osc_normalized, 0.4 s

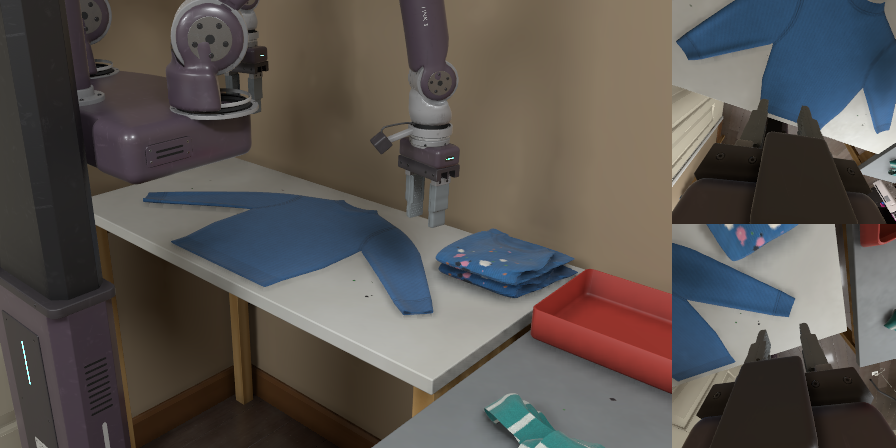R 323 -394 174, -1 0 -100, -22 -98 0, 44. L 377 116 264, -1 -1 -100, 21 -98 0, 44. Base. Camera -602 -1049 624, 68 63 -38, 68 -73 0

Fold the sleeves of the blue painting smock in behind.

[-0.012, 0.011, -0.177, 0.013, -0.006, -0.188, 0.07, -0.102, 0.468, -0.223, -0.003, -0.006, 0.182, 0.07, 0.000, 0.000, 0.000]
